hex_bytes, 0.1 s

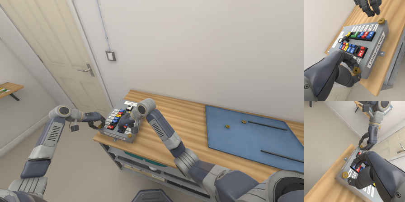R -139 534 317, 0 100 0, -98 0 18, 35, tips 15 22 124, 24 72 125, 6 72 125, -10 40 66, -22 39 60. L -351 590 382, 0 100 1, -78 0 -63, 19, tips 19 -29 124, 25 -64 126, 5 -61 125, -10 -43 56, -22 -41 51. Base. Head -3 43. Camera 672, 0 68 73, 100 0 0

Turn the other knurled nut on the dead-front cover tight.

800800800800800800A3280080080080080080080080080080080080080080080080B7FD7FC800800800BAC7F78298028017CC8017FF7CD80180180E80E800800800800800800800800
